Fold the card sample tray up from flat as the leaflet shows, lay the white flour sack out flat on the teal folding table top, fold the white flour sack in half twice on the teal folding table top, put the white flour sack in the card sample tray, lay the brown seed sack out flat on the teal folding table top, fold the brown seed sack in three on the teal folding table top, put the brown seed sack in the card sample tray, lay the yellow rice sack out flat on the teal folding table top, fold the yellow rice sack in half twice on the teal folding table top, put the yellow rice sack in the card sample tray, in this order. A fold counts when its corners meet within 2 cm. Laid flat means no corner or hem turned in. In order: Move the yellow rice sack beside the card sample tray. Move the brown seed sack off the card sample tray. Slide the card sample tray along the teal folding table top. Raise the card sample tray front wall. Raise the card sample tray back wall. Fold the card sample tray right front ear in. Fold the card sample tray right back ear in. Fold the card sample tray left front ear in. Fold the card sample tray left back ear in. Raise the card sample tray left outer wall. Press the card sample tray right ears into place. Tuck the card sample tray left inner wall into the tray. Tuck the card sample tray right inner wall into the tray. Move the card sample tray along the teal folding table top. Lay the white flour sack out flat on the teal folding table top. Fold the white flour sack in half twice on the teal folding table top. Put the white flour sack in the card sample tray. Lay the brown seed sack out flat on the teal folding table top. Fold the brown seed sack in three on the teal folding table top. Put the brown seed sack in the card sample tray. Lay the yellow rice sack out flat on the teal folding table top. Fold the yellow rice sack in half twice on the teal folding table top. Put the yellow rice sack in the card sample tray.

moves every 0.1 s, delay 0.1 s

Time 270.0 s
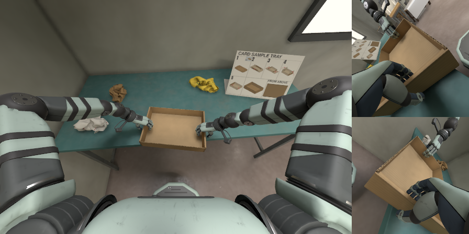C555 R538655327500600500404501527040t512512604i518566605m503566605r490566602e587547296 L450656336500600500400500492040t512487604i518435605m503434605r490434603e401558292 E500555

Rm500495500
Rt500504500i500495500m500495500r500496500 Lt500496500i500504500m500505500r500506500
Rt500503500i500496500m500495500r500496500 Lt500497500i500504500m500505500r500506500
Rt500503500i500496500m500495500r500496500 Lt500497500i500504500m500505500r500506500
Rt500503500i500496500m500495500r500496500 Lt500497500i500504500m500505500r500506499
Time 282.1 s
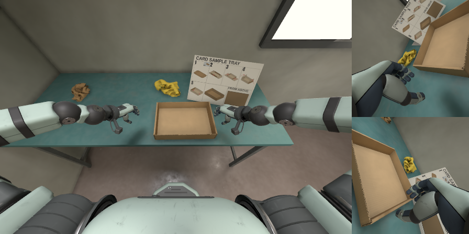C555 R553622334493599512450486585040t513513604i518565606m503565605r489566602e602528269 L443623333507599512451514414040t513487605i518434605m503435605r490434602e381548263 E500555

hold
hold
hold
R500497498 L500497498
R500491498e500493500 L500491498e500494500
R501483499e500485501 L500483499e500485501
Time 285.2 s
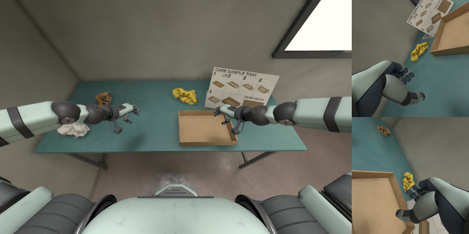C555 R553622334493599512449486585040t513513604i518565606m503565605r489566602e601528269 L443623333506599512451514414040t513487605i518434605m503435605r490434602e380549262 E500555

B504563499
B504562499
B503559499
B503555500
B503551500
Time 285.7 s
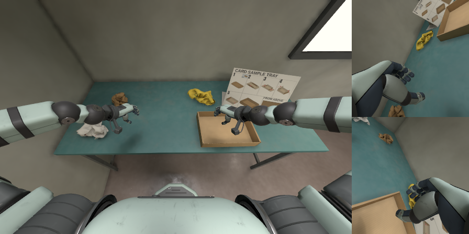C555 R553622334493599512449486585040t513513604i518565606m503565605r489566602e602528268 L443623333507599512451514414040t513487605i518434605m503435605r490434602e381549262 E500555

B503545499
B502539499
B502532500
B501523500
B501515500
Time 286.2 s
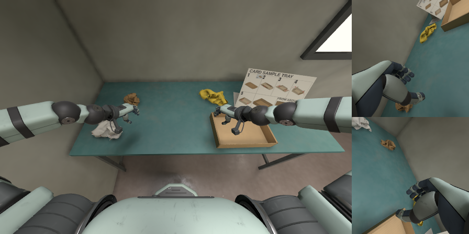C555 R553622334493599512449486585040t513513604i518565606m503565605r489566602e603528268 L443623333507599512451514414040t513487605i518434605m503435605r490434602e382549262 E500555

B501507500
hold
hold
hold
hold
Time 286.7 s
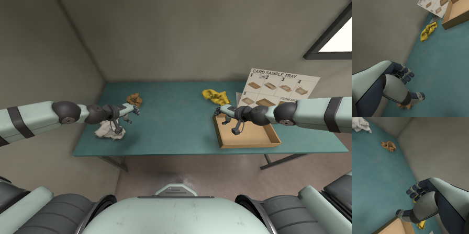C555 R553622334493599512450486585040t513513604i518565606m503565605r489566602e602528268 L443623333506599512451514414040t513487605i518434605m503435605r490434602e380549262 E500555

hold
Li500499500
Lt500504500i500494501m500497501r500499500
Lt500512500i500486501m500490501r500494501
Lt500519499i500484500m500482501r500486501
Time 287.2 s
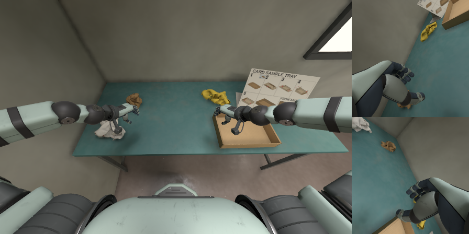C555 R553622334493599512449486585040t513513604i518565606m503565605r489566602e602528269 L443623333507599512451514414042t513488605i518433605m503434605r490433602e381549262 E500555

Lt500519499i500486499m500480500r500482500
Lt500513498i500489498m501486499r500486499
Lr500490499
Lr500494499
Lm500499500
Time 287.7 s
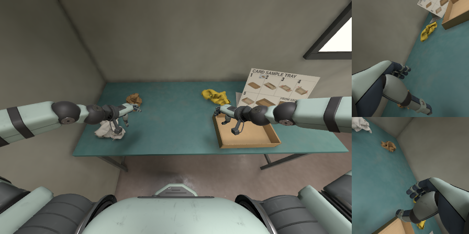C555 R553622334493599512449486585040t513513604i518565606m503565605r489566602e602528269 L443623333507599512451514414081t513510603i518411604m504411605r490413602e380549262 E500555

Ri500501500
Rt500496501i500506501m500503501r500501500
Rt500488501i500514501m500510501r500506501
Rt500482500i500517500m500518501r500512501
Rt500482498i500515498m500520499r500520500
Ri500510498m500514499
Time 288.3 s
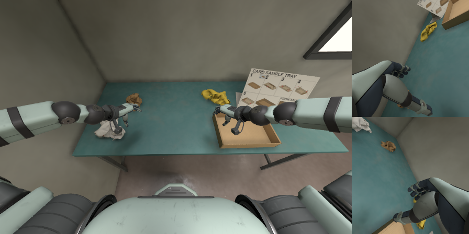C555 R553622334493599512449486585063t513501605i518579607m503575606r489572603e602528269 L443623333507599512451514414081t513511603i518411604m504410605r490410602e380549262 E500555

Rr500510499
Rr500505499
hold
Rt500499500
hold
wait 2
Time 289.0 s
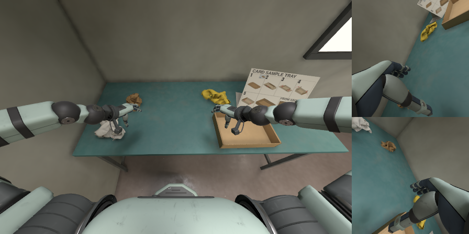C555 R553622334493599512449486585080t513489603i518589604m503589606r489590602e602528269 L443623333507599512451514414081t512511603i518411604m504410605r490410602e380549262 E500555

R500501498498502504500t500503501i500493501m500497500r500496500 L486513500501495501500t500491502i500503501m500503500r500504500
R499502496496503509500t500507501i500490501m500494500r500492500 L472526500502489502500t500488501i500507501m500507500r500508500
R499503495495504511500t500510501i500488501m500491500r500490500 L466532500503487502500t500486501i500510501m500510500r500510500
R499502496495504510500t500511500i500489500m500489500r500489500 L467531500503488503500t500495500i500510500m500511500r500510500
R499503496495504510500t500510500i500489500m500489500r500489500 L467532501502487503500t500496500i500504500m500510500r500506500
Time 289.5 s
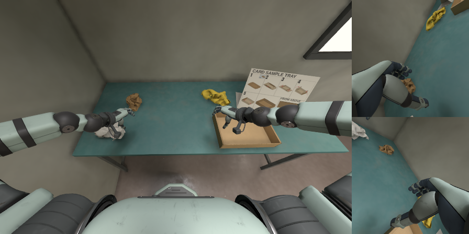C555 R552623333481598506455486588069t513498605i518577605m503582605r489581602e605531267 L431634334502599515464515408066t513498605i518420605m504419605r490419602e377555259 E500555

R499503496496504510500t500510500i500490500m500489500r500489500 L467531501502487503500t500497500i500504500m500505500r500506500
R500503496495504510500t500506500i500496500m500490500r500495500 L467532501503487503500t500496500i500502500m499500500
R500503496495503510500t500505500i500497500m500495500r500495500 L470529500503488502500t501485499i500509500m500503499
R499502497497502506500t500504500m500496500r500496500 L481518499501493501500t500499500i500502500m500501500
R500500498t500501500i500499500m500499500 Lt500503500
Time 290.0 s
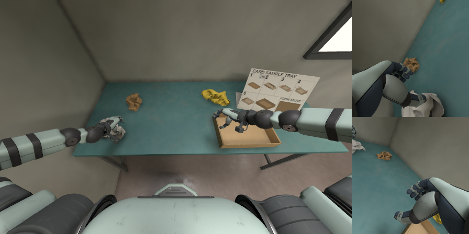C555 R551625331464593500464486592045t513509604i518566605m503568606r489569602e610537266 L414651334493598518485517403049t513488604i518428605m503427605r490426602e375564257 E500555

Rt500508499i500495499m500497499 L499500499i500498500
Rt500501500i500499500m500499500 L500499499
Rt500503500i500499500m500499500
Rt500499500i500502500
L501499500
R501500500 L502499501
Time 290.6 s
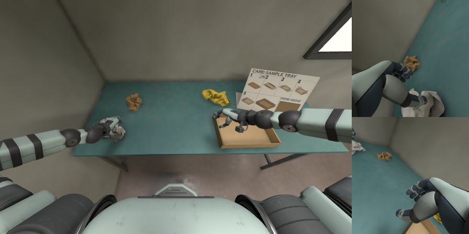C555 R551625331464593499464487592038t513514604i518564605m503565605r489566602e610538266 L413651334493598518485517403055t513494605i518427605m503426605r490426602e375565257 E500555

Rm500501500
hold
hold
L490507497500500499500t500498500i500501500m500501500r500502500
L481515496499500498500t500495500i500504500m500505500r500505500
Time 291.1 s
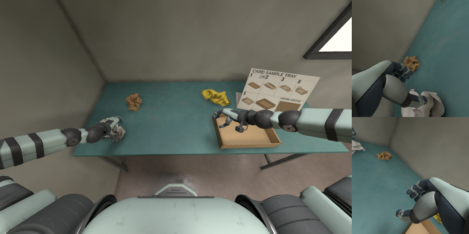C555 R551625331464593499464487592040t513513604i518565605m503566605r489566602e610538266 L414651335493598518485517403055t513494605i518427605m503426605r490426602e375564258 E500555

L478518496499500497500i500505500r500505500
L478518497499501497500t500495500i500505500m500505500r500505500
R500500499 L478517497498501497500t500499500i500501500m500501500
L479517496498501497500t500488498i500506499m500504499r500502500
L480517496499500497500t499500500i500501500m500502500
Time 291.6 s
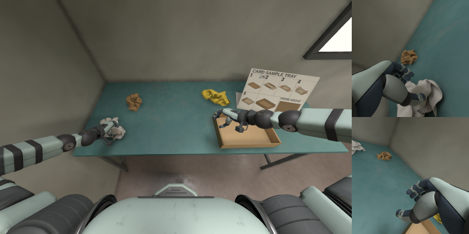C555 R551625331464593499464487592040t513513604i518565605m503566605r489566602e610538266 L403660333498599516485515402044t513489605i518432605m503432605r490433602e374568255 E500555

L480516497499500497500t500495500i500504500m500503500
L488510498t500504500i500499500m500501500
Lt500502500
L500499499500500500500
hold
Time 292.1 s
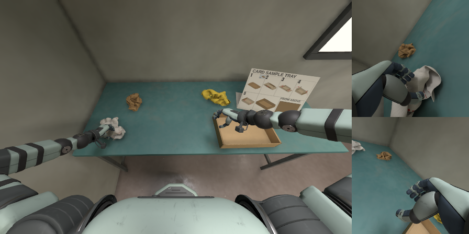C555 R551625331464593499464487592040t513513604i518565605m503566605r489566602e610538266 L395667332502599514485514402039t512486604i518435605m504435605r490433602e375570256 E500555

hold
L504508497499494500500t500499500i500501500m500501500r500502500
L507518495498488500500t500495500i500505500m500505500r500505500
L508521494497488500500
L507519495498491500500i500502500m500501500r500505500
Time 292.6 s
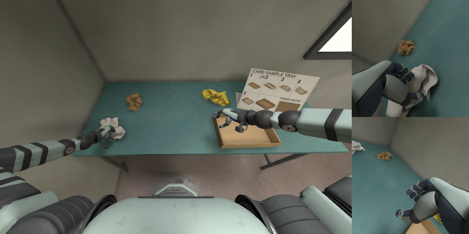C555 R551625331464593500464487592040t513513604i518565605m503566605r489566602e610538266 L396671331501599513494513401037t512485604i518436605m504436605r490435602e376571260 E500555

L504517497499495500500t501484497i500508499m500504499r500505500
L501516498t500501500i500500501m500500501r500501500
L500515499t501491498i500506499m500504499r500503500
L500515499t500507501i500497500m500499500r500498500
L501509499i500498500m500499500
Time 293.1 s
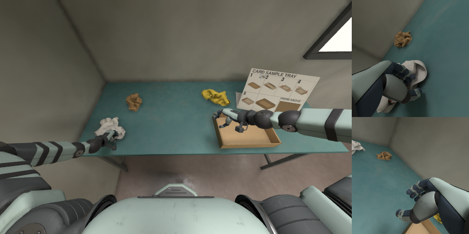C555 R551625331464593499464487592040t513513604i518565605m503566605r489566602e610538266 L398681330500599510502510401024t513477603i518441605m504440605r490441602e379576268 E500555

hold
hold
Lt500504501
Lt500501501i500501500m500501500r500501500
Lt500497501i500505500m500504500r500505500
hold
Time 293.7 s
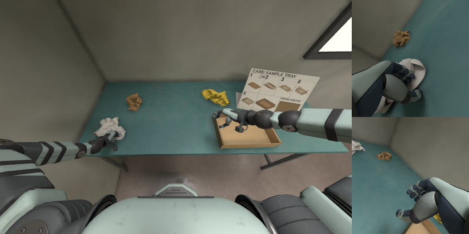C555 R551625331464593499464487592040t513513604i518565605m503566605r489566602e610538266 L398683330500599510502510401027t513480604i518440605m504440605r490440602e380577270 E500555

Lt500496500i500505500m500505500r500505500
Lt500495500i500505500m500505500r500505500
Lt500495500i500505500m500505500r500505500
Lt500495500i500505500m500505500r500505500
Lt500495500i500505500m500505500r500505500
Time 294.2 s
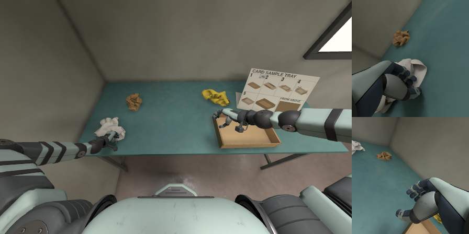C555 R551625332464593499464487592040t513513604i518565605m503566605r489566602e610538266 L398683330500599510502510401014t513475605i518448605m504448605r490448602e380577270 E500555

Lt500494500i500505500m500505500r500505500
Lt500494500i500505500m500505500r500505500
Lt500494500i500506500m500505500r500505500
Lt500494500i500506500m500505500r500505500
Lt500494500i500506499m500505500r500505500
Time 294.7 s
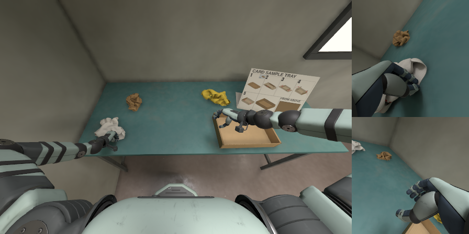C555 R551625331464593499464487592040t513513604i518565605m503566605r489566602e610538266 L398683330500599510502510401000t513467605i518456606m504455606r490456602e380577270 E500555

Lt500493499i500505498m500505500r500505500
Li499502500m500502500r500504500
Lt502478492i498511496m500505497
Lt505463480i497520490m501510494
Lt508455469i497528483m501513492
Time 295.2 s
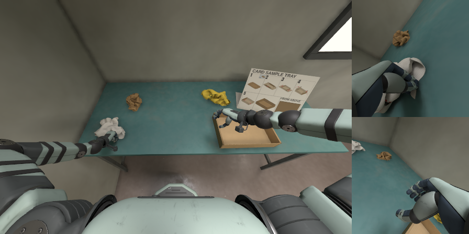C555 R551625331464593499464487592040t513513604i518565605m503566605r489566602e610538266 L398683330500599510502510401000t511462605i517457606m503460605r490462602e380577270 E500555

hold
hold
hold
L500500499t508462472m501513492
L499500499
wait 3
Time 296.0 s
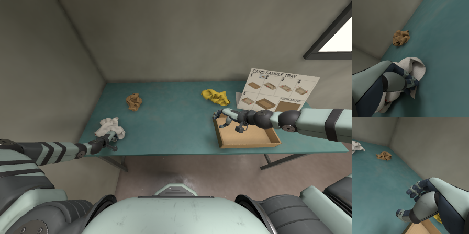C555 R551625331464593499464487592040t513513604i518565605m503566605r489566602e610538266 L397683330500599510502510401000t512455603i518460605m504461605r490462602e380577270 E500555

hold
hold
hold
Lt508464472
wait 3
L501496499t508465473e498500496
L503474499500502498500
L506450499500505496500
L509438499500506495500
L510438498500506495500e486495450
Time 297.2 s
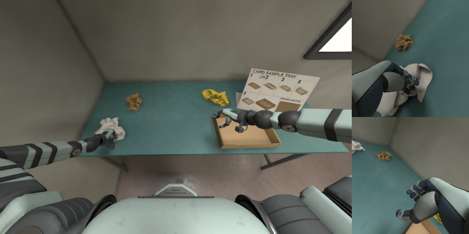C555 R551626331464593499464487592040t513513604i518565605m503566605r489566602e610538266 L399673330503599510499510401000t512454602i518460605m504461605r490462602e376572261 E500555

R500499498 L512439499500506495500e489510453
R499499499500500501500 L513440500499507494500t501510503i500498500m500497501r500496500e495513467
R499498500499501504500 L517443501498507494500t500510503e498506486
R499498500498502507500 L521444502498506495500m499497501e500495501
R498498499497503510500 L526445503497505495500t500503501i500503499m499500500e501483511
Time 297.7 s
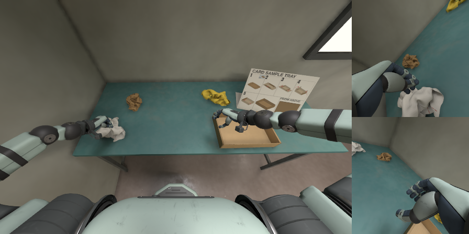C555 R551625332461592499465486593040t513513604i518565605m503566605r489566602e611538266 L407640331515598509489511401000t512456603i519458605m503460605r490459602e372574240 E500555

R498497498496503513500 L530446503496506495500t499506501i501501499m499499500e503471517
R497497498496503514500 L532448503496506494500i501500500e505465519
R496497498496504514500 L533448503496506494500e508464520
R496497498496504514500 L533449503496506495500e510464519
R496496498496503514500 L534449503497506494500t498505501m500499501e513463518
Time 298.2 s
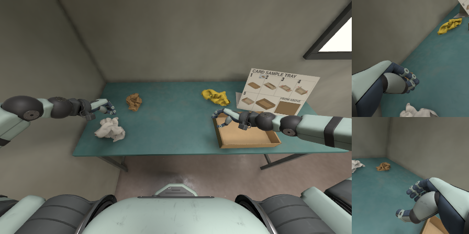C555 R548624331441581496474486596040t513513604i518565605m503566605r489566602e615546264 L422611333526597501479506402000t512457602i520458605m502460605r490458602e373560248 E500555

R496497498496503514500 L533449503497505494500e515464516
R495497497496503514500 L533448504496505494500e517465516
R496497497496503514500 L534450503496506494500i501500500e519468516
R496497498496504514500 L533450503497506494500m500499500e520471515
R495497498496504514500 L532449504497506494500t498504500e521473515
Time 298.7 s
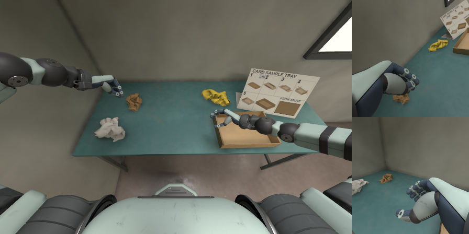C555 R545622330422562494483488598040t513513604i518565605m503566605r489566602e619554262 L441583335536593491470503405000t512457602i520459605m503460605r490458602e381541256 E500555

R495497497496503514500 L533449504497506494500i501499501e524474516
R495497497495503513500 L533450504497505495500t497504501e526475516
R495497497495503514500 L533449503497505495500t497504501
R494497497496503514500 L533450503497506494500
R494498497496504514500 L533450504496506494500t497504501
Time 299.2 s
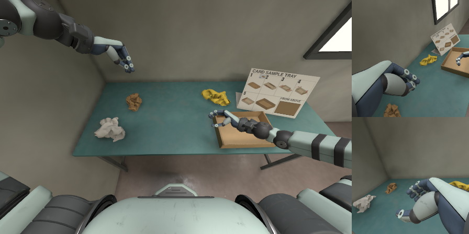C555 R542620329408539495492494599040t513513604i518565605m503566605r489566602e620562262 L459555338544588482460501408000t512458601i521459605m503460604r490458602e394527264 E500555

R494497498496504514500 L532450504496505494500
R495498498496503513500 L530453503497505494500
R497498498497502508500 L518472501
L506490499
L498498498
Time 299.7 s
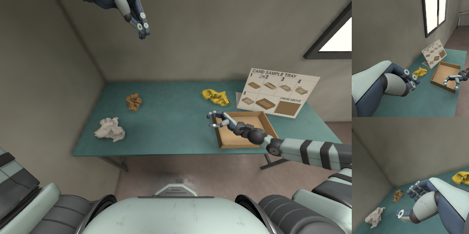C555 R539618329402517498498500600040t513513604i518565605m503566605r489566602e619567264 L475531340550582472452500412000t512458601i521459605m503460604r490458602e410517271 E500555

hold
hold
hold
L499501499
hold
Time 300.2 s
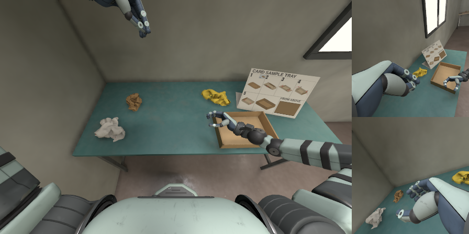C555 R539618329402517498498500600040t513513604i518565605m503566605r489566602e620568264 L476531340550582473452500412000t512458601i521459605m503460604r490458602e411517271 E500555

hold
hold
R500500499501499498500 L486521498502500502500t497507502i501496501m500496501r499497500
R502502499501499496500 L474543499504499504500t496520504i502486503m499486503r499486502
R501502499500499496500 L468552499505499505500t496534503i503473503m498472503r500477501
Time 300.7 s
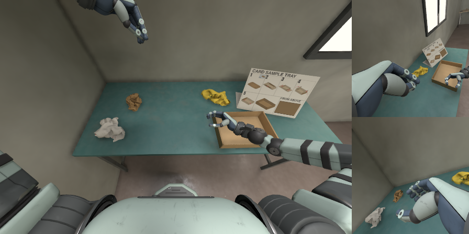C555 R539619329402519498498500600040t513513604i518565605m503566605r489566602e619567264 L471538340548584474452501412000t512459601i522457606m503459604r489456602e407519270 E500555

R501501499500499496500 L468551498505498506500t497535501i499469500m499471501r500477500
R502502498500499495500 L470551498505498506500t500522499i498480498m501481498r501485499
R503502498501499496500 L472550498505499506500t501510499i497491498m502491498r500489498e476523495
R503502499500499496500 L472551498505499506500t502503500i497498499
R503502500500499496500 L471551499504498506500
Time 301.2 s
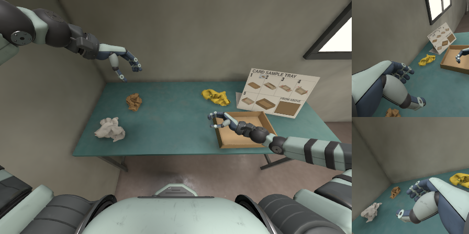C555 R541621329404527496496500600040t513513604i518565605m503566605r489566602e620566263 L455567340539590484454504411056t509496604i521426606m503428605r489429602e392530265 E500555

R502502499500499496500 L470550499504498505500i498500499r500499500
R502501498501499495500 L470551498505498506500t501499500
R503502498501499495500 L471551498505499506500t501499500i499500499
R503502499500499496500 L472549498505499506500t501499500
R503502499500499496500 L472550499505498506500t501499500i500501500
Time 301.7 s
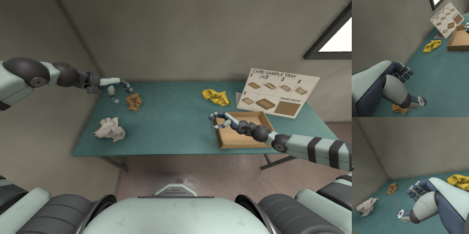C555 R543622329406535495494500600040t513513604i518565605m503566605r489566602e620564262 L439595340529595492456506410057t511495604i518426605m503427605r489426602e382543261 E500555

R503502499500499496500 L472551499505498505500t502499501i499501500
R503502499500499496500 L471551499505498505500
R503501499501499496500 L471550499505498506500
R503502499501499496500 L471551498505498506500
R503502499500499496500 L471551498505498506500
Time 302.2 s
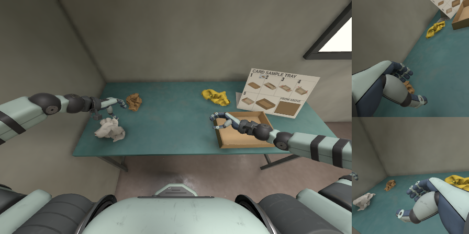C555 R545624329409542493492500600040t513513604i518565605m503566605r489566602e620562262 L423624340519598502459510410055t513495605i517427605m503427605r489427602e376556257 E500555

R503502499500499495500 L471551499505498506500
R503502499500498495500 L471552499505498506500e499520505
R503502499500498496500 L472551499505498505500
R503502499500499496500 L474547499505499505500
L484528499
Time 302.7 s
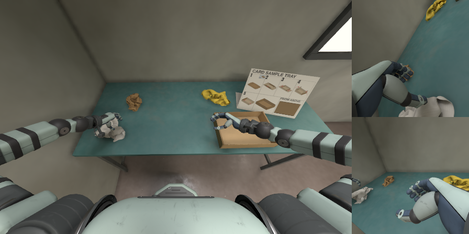C555 R546626329413549491489501599040t513513604i518565605m503566605r489566602e620559262 L407653340508599511460513409055t513494605i517427605m503427605r489427602e375566257 E500555

L495509498
hold
hold
hold
hold
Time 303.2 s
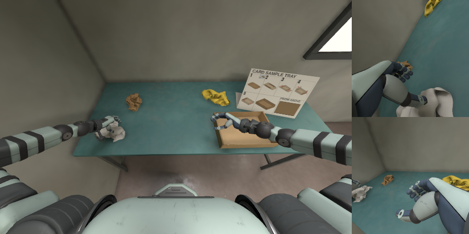C555 R547626329414550490489501599040t513513604i518565605m503566605r489566602e620559262 L404658340506599513460514410055t513494605i517427605m503427605r489427602e375568259 E500555

L501499500
L501498500
hold
hold
hold
L499511502499499501500t500502500i500499500m500498500r500498500
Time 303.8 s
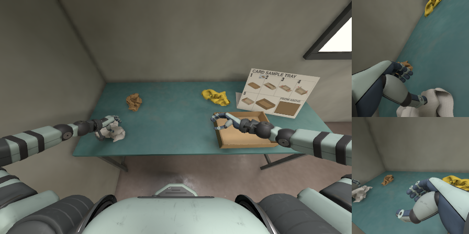C555 R547626329414550490489501599040t513513604i518565605m503566605r489566602e620559262 L404657340506599512460514410055t513494605i517427605m503427605r489427602e375568259 E500555

L497524505
L496528507498500501500
L496526506i500499500
L498523503
L500520499500500500500
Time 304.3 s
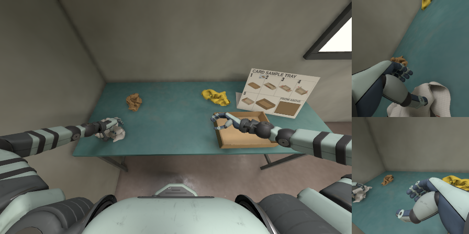C555 R547626329414550490489501599040t513513604i518565605m503566605r489566602e620559262 L402670342505599510460511409058t513496605i517426605m503425605r489425602e379572268 E500555

L500518499
L500518499
L500518499
L500516499
L501510499
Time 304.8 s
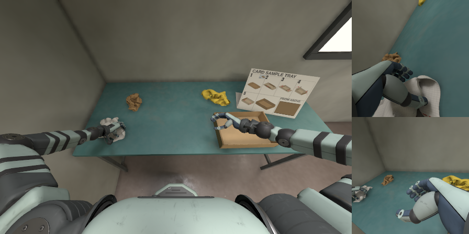C555 R547626329414550491489501599040t513513604i518565605m503566605r489566602e620559262 L402681343504599509460510409058t513496605i517426605m503425605r489425602e383579274 E500555

hold
hold
hold
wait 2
Li500502500m500502500r500502500
Lt500497500i500505500m500505500r500505500
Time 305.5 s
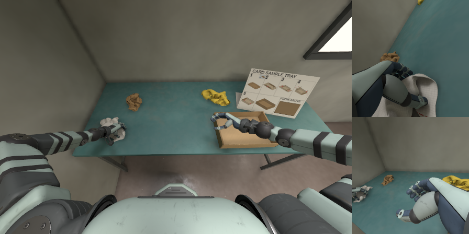C555 R547626329414550490489501599040t513513604i518565605m503566605r489566602e620559262 L402682343504599510460511409058t513496605i517426605m503425605r489425602e384581275 E500555

Li500505500r500505500
Li500505500m500505500r500505500
Lt500497500i500505500m500505500r500505500
Li500505500m500505500r500505500
Lt500497500i500505500m500505500r500505500
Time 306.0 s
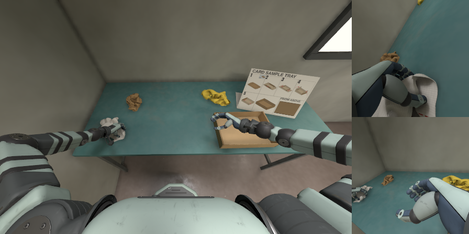C555 R547626329414550490489501599040t513513604i518565605m503566605r489566602e620559262 L402682343504599510460511409047t513493605i517433605m503433605r489432602e384581275 E500555

Lt500497500i500505500m500505500r500505500
Lt500497500i500505500m500505500r500505500
Lt500496500i500505500m500505500r500505500
Lt500495500i500505500m500506500r500505500
Lt500495500i500505500m500506500r500505500
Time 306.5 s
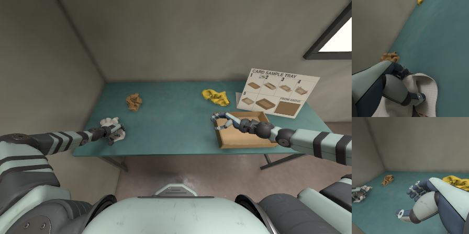C555 R547626329414550490489501599040t513513604i518565605m503566605r489566602e620559262 L402682343504599510460511409035t513488605i517441605m503440605r489440602e384581275 E500555

Lt500495500i500505500m500506500r500505500
Lt500494500i500505500m500506500r500505500
Lt500494500i500505500m500506500r500505500
Lt500493500i500505500m500506500r500505500
Lt500493500i500505500m500506500r500505500
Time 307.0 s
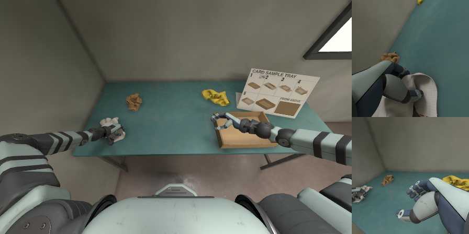C555 R547626329414550490489501599040t513513604i518565605m503566605r489566602e620559262 L402682343504599510460511409019t513480605i517449605m503450606r489447602e384581275 E500555

Lt500493500i500505500m500506500r500505500
Lt500493499i500505500m500506499r500505500
Lt500493499i500506500m500507499r500506500
Lt500493499i500506499m500506499r500506500
Li500507499m500505500r500506500
